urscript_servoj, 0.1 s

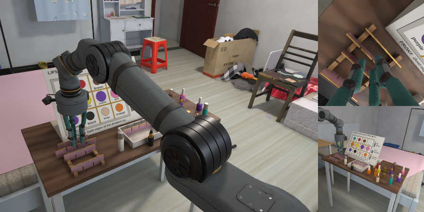R joints -7 -1 64 53 -20 71 79, 722 92 818, 4 0 -100, 100 0 4, 24. Torso joints 718. Base. Camera -8 297 1375, 68 -55 -48, -60 -80 6
servoj([-0.1272, -0.0156, 1.1237, 0.9168, -0.3481, 1.2433, 1.3711])
rq_move(208)
set_torso([0.718])
set_base([0.000, 0.000, 0.0000])

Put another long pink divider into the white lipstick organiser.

servoj([-0.1261, -0.0151, 1.1194, 0.9245, -0.3411, 1.2346, 1.3704])
set_base([0.000, 0.000, 0.0004])
